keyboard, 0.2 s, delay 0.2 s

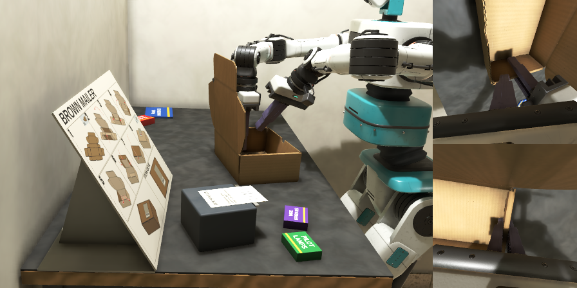R 91 407 1279, 0 100 0, -25 0 97, 10. L 144 345 1281, -49 78 38, -85 -33 -41, 0. Camera 1282, 1 30 95, 100 -4 0

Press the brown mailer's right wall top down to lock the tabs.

R> z5
